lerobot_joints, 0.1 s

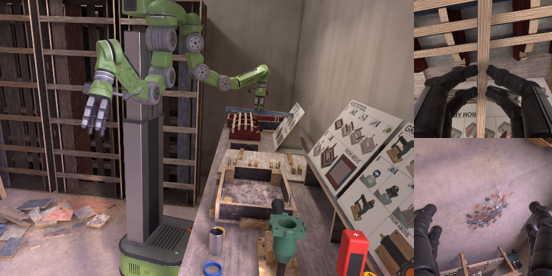R joints 87 -3 61 69 46 -128 18, 106 -721 337, 2 -42 -91, 51 -78 37, 126, tips 18 -74 147, 18 74 147, -18 74 147, -18 -74 147. L joints 41 18 37 55 61 -147 -71, 459 525 228, -1 -4 -100, -1 100 -4, 7, tips 19 10 145, 18 -12 145, -18 -13 145, -18 10 146. Torso joints 827. Base. Camera 690 -1458 571, -27 92 -27, 95 30 4
{"right_j1.pos": 87.5, "right_j2.pos": -2.7, "right_j3.pos": 61.2, "right_j4.pos": 69.0, "right_j5.pos": 46.2, "right_j6.pos": -128.5, "right_j7.pos": 18.0, "right_grip.pos": 100, "right_thumb_x.pos": 18.4, "right_thumb_y.pos": -73.9, "right_thumb_z.pos": 146.7, "right_index_x.pos": 18.4, "right_index_y.pos": 73.7, "right_index_z.pos": 146.7, "right_middle_x.pos": -18.4, "right_middle_y.pos": 73.7, "right_middle_z.pos": 146.7, "right_ring_x.pos": -18.4, "right_ring_y.pos": -73.7, "right_ring_z.pos": 146.7, "left_j1.pos": 41.5, "left_j2.pos": 17.9, "left_j3.pos": 37.1, "left_j4.pos": 55.4, "left_j5.pos": 60.7, "left_j6.pos": -147.3, "left_j7.pos": -70.7, "left_grip.pos": 5, "left_thumb_x.pos": 18.6, "left_thumb_y.pos": 10.4, "left_thumb_z.pos": 145.4, "left_index_x.pos": 18.4, "left_index_y.pos": -12.5, "left_index_z.pos": 145.1, "left_middle_x.pos": -18.4, "left_middle_y.pos": -12.7, "left_middle_z.pos": 144.9, "left_ring_x.pos": -18.4, "left_ring_y.pos": 10.1, "left_ring_z.pos": 145.5, "t1.pos": 827.2, "forward.pos": 0.0, "left.pos": 0.0, "turn_left.pos": 0.0}

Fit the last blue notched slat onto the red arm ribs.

{"right_j1.pos": 87.5, "right_j2.pos": -2.6, "right_j3.pos": 61.1, "right_j4.pos": 69.1, "right_j5.pos": 46.2, "right_j6.pos": -128.4, "right_j7.pos": 17.9, "right_grip.pos": 100, "right_thumb_x.pos": 18.4, "right_thumb_y.pos": -73.8, "right_thumb_z.pos": 146.7, "right_index_x.pos": 18.4, "right_index_y.pos": 73.6, "right_index_z.pos": 146.7, "right_middle_x.pos": -18.4, "right_middle_y.pos": 73.6, "right_middle_z.pos": 146.7, "right_ring_x.pos": -18.4, "right_ring_y.pos": -73.6, "right_ring_z.pos": 146.7, "left_j1.pos": 41.8, "left_j2.pos": 19.9, "left_j3.pos": 35.9, "left_j4.pos": 53.8, "left_j5.pos": 63.7, "left_j6.pos": -149.6, "left_j7.pos": -79.1, "left_grip.pos": 0, "left_thumb_x.pos": 18.5, "left_thumb_y.pos": -19.5, "left_thumb_z.pos": 126.9, "left_index_x.pos": 17.4, "left_index_y.pos": 32.7, "left_index_z.pos": 110.0, "left_middle_x.pos": -19.4, "left_middle_y.pos": 32.4, "left_middle_z.pos": 109.8, "left_ring_x.pos": -19.4, "left_ring_y.pos": -32.6, "left_ring_z.pos": 114.2, "t1.pos": 827.7, "forward.pos": 0.0, "left.pos": 0.2, "turn_left.pos": 0.0}
